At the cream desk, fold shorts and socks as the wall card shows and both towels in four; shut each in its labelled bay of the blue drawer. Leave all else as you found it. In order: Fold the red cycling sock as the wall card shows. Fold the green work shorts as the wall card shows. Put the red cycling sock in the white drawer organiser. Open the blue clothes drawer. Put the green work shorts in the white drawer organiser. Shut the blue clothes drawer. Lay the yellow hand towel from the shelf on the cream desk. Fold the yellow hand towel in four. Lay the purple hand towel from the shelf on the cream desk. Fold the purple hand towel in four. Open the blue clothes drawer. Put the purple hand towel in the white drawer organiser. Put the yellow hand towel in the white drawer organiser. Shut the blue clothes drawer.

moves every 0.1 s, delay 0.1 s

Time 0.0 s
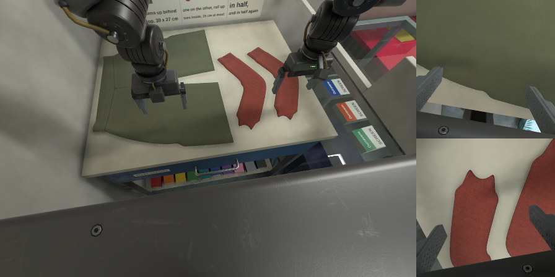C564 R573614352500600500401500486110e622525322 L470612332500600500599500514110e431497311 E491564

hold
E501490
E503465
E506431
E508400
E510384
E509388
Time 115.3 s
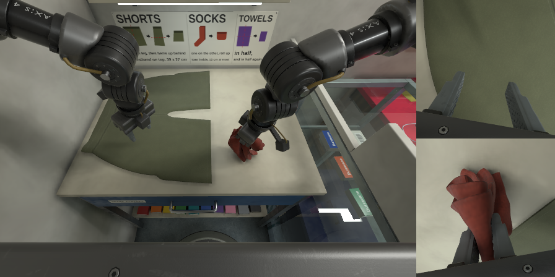C555 R533619334492597525433513427016e591521324 L446617341483598512559500580056e410513322 E500554

hold
R508495499499495498500
R516491498498490496500
R522488497497488495500
R522489496497488494500
R522490496497488494500
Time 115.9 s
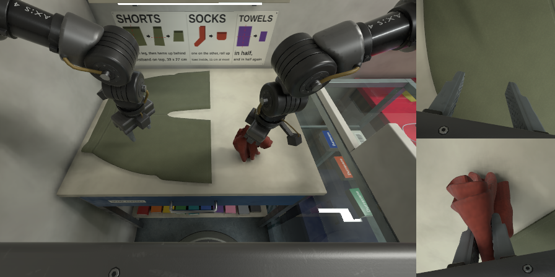C555 R540615333494598520445514417016e598518321 L446617341483598512559500580056e410513322 E500554

R521492497497488494500
R523493495498487495500
R526494494498486496500
R528495493499486496500e523494486
R528497493499486496500e523495486
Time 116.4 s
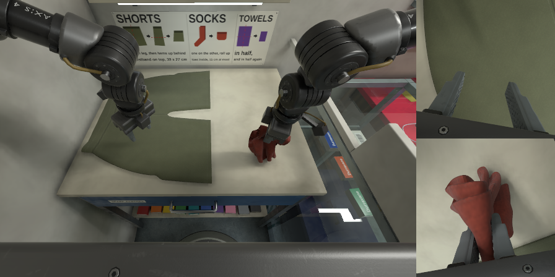C555 R553611330498599516466514407016e608515315 L446617341483598512559500580056e410513322 E500554

R527499493499486496500
R527501493499487496500
R526505496499487496500
R524509499499488497500
R519513504502492497500
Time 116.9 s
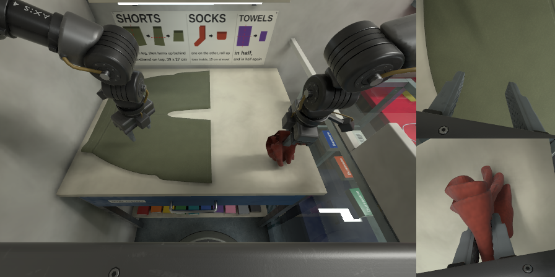C555 R566613328501599514489514402016e618517309 L446617341483598512559500580056e410513322 E500554

R512516506505496498506
R506516508507499499500
R503517509507500500500
R503516510507500500500
R503516511507500499500
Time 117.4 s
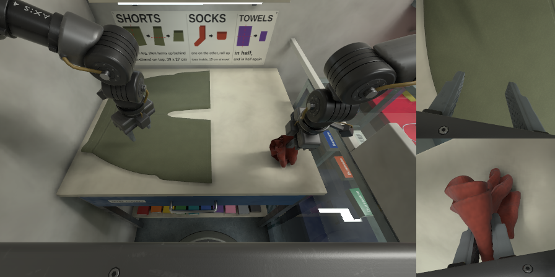C555 R570622332502597525493525403015e621524311 L446617341483598512559500580056e410513321 E500554

R502515513509500499500e496512507
R501516515511500499500e497514507
R500515517512499499500e497517507
R500514517512499499500e499519506
R500513518512500500500e497517506
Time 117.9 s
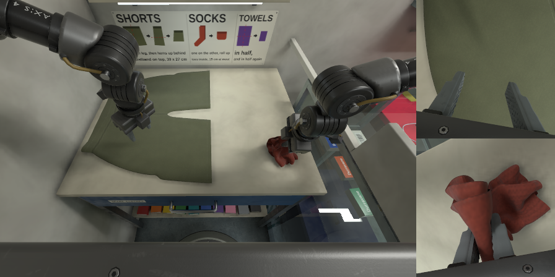C555 R570629340503591542494542410015e619532314 L446617341483598512559500580056e410513321 E500554

R501513518512500500500
R500511517512500499500
R500509515512500499500
R500508514512500499500
R500507513511500499500e501523501
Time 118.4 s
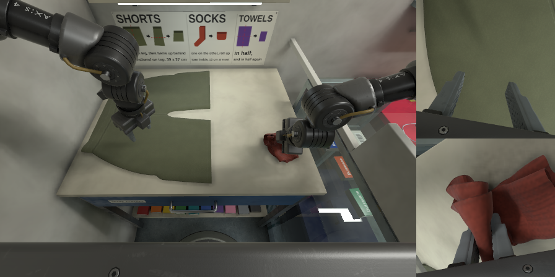C555 R571634347505582558494558419015e618541316 L446617341483598512559500580056e410513322 E500554

R500505509507500500500e504518500
R501502504503500500500
hold
hold
hold
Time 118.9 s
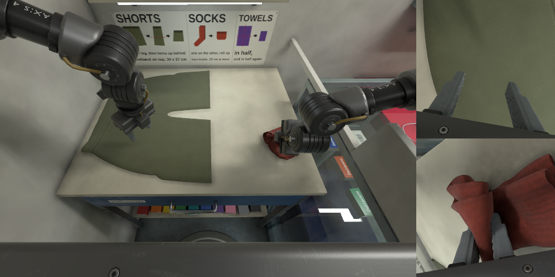C555 R571635350505578563495563422015e619545316 L446617341483598512559500580056e410513322 E500554

hold
hold
R500500500501500500500
hold
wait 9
R501498494
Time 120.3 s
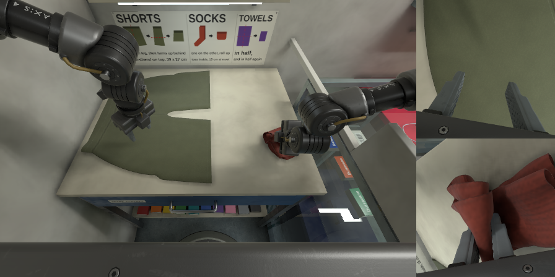C555 R571635350505578563494563423015e619546316 L446617341483598512559500580056e410513322 E500554

R503496488
R504497485
R504500486
R502501491
R501501496
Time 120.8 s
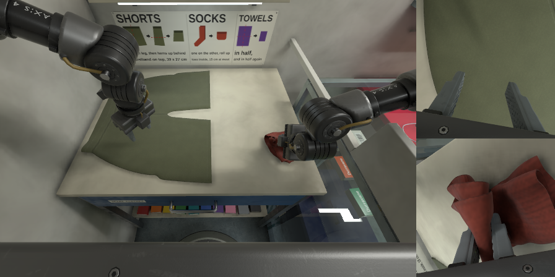C555 R572635344505577563494563423015e618545317 L446617341483598512559500580056e410513322 E500554

R500500499500500500500
R500500500
hold
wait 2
R500497502500500500540
R500495504500500501540
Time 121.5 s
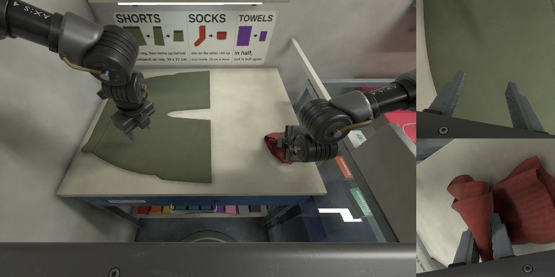C555 R572635344505578563494563423015e618544317 L446617341483598512559500580056e410513321 E500554

R500493505500500501540
R501494504500500500540
R500494503500500500540
R500495502500500500528
R500497499
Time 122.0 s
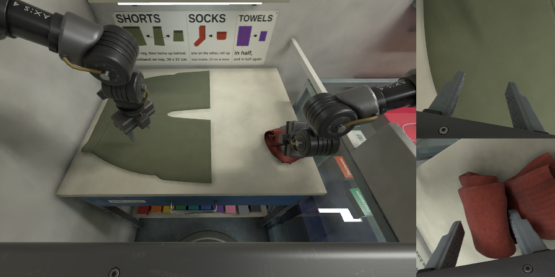C555 R572632346504578563494563422074e620542315 L446617341483598512559500580056e410513321 E500554

R500498496
hold
hold
hold
hold
hold
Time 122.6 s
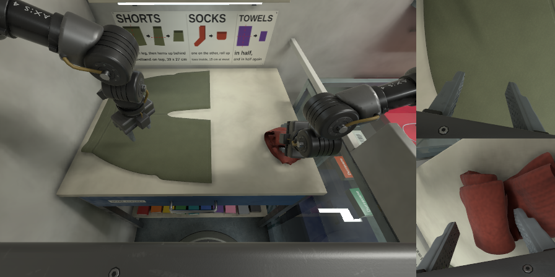C555 R572631345504578563494563422074e619542316 L446617341483598512559500580056e410513322 E500554

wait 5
R500498495499500500500
R499497491498500500500
R499496488498500500500
R499495488498500499500
R499495489497500500500
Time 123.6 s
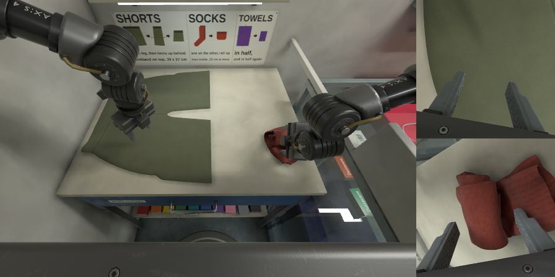C555 R572630341504579561494561421074e616539317 L446617341483598512559500580056e410513322 E500554

R499494490497500500500
R500493490495501500500
R500492490493500500500
R499491490492500500500
R499490491491500501500
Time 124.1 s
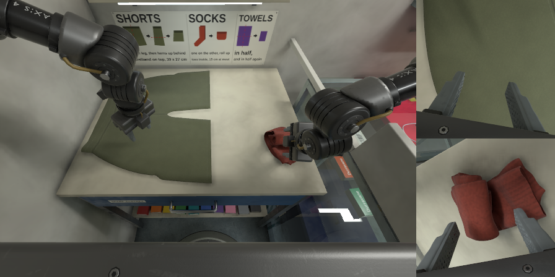C555 R572626336504585553494553416074e616533316 L446617341483598512559500580056e410513322 E500554

R499489492491500501500
R500488493491500501500e509481489
R500486495488500500500e507479489
R500483496485500500500
R499481498482500501500
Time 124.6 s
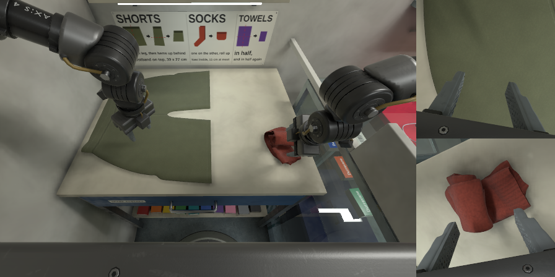C555 R571620333504593536493536407074e621524311 L446617341483598512559500580056e410513322 E500554

R499482498483500502500
R499488499489500502500
hold
R500500500499500500500
hold
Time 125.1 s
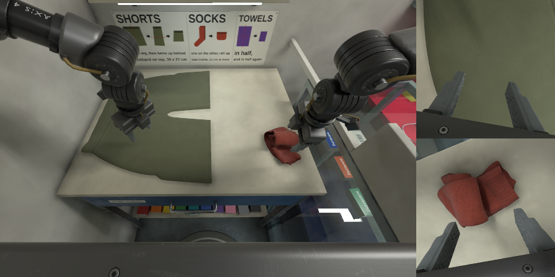C555 R571615332501598521492521402074e623520307 L446617341483598512559500580056e410513322 E500554

hold
R503504498497495499462
R505509497494490499500
R507512497492488499500
R507512497492488499500
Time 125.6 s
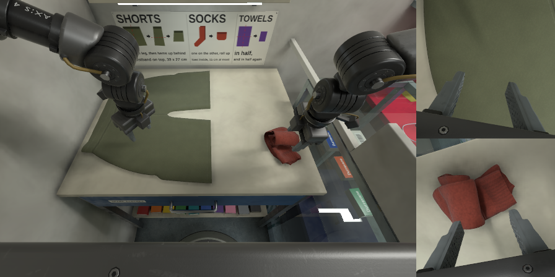C555 R573619331501599513505513401040e625523307 L446617341483598512559500580056e410513322 E500554

R507511497493487499500
R506511497493487499500
R505512497493487499500
R504512498493489500500
R503513499495493500500
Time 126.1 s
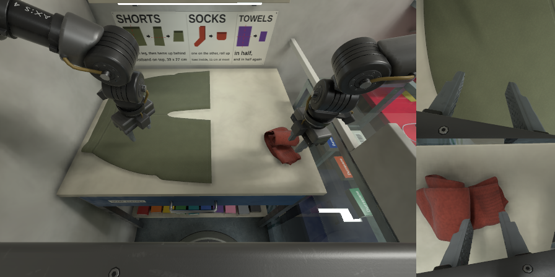C555 R576624330500600502524502403036e626527308 L446617341483598512559500580056e410513322 E500554

R502514500e497506504
R500516500
R499516500
R499515501
R499514502
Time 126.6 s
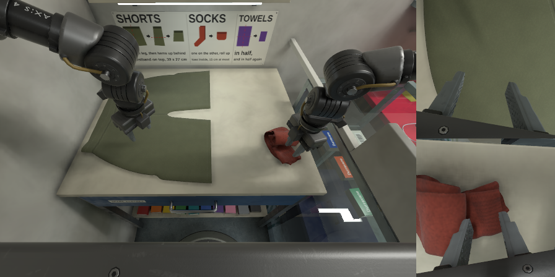C555 R576631330500600500527500404036e624531310 L446617341483598512559500580056e410513322 E500554

R500513502
R499511502
R499510502
R499509502
R500506501
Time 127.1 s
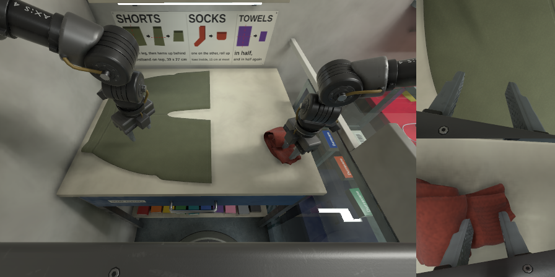C555 R575637331500600500527500404036e623536312 L446617341483598512559500580056e410513322 E500554

hold
R500500500
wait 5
R500501500
R500502500
R500503500
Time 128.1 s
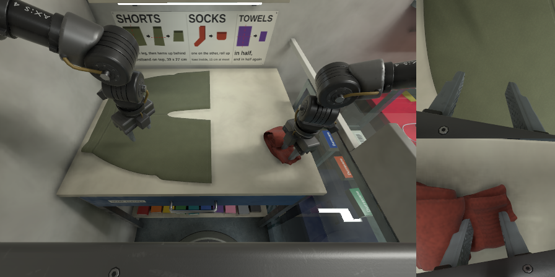C555 R575638332500600500527500404036e623536312 L446617341483598512559500580056e410513322 E500554

hold
R500502500
R500502500
R500502499
R500502499
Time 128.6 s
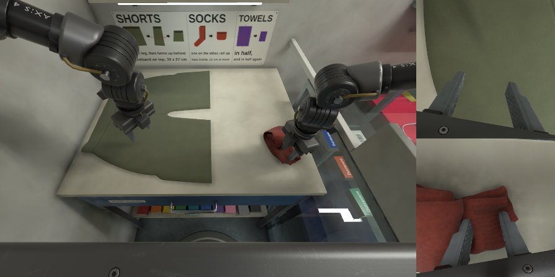C555 R575639331500600500527500404036e623537312 L446617341483598512559500580056e410513322 E500554

R500502500
R500502500
R500502500
hold
hold
R500501500500500500490
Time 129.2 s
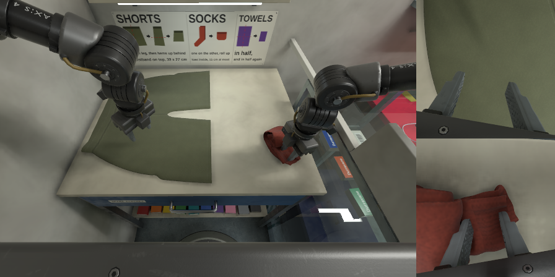C555 R575640332500600500527500404036e623537313 L446617341483598512559500580056e410513322 E500554

R500502500500500500490
R500502500500500500490
R500502500500500500490
R500502500500500500490
R500502500500500500492
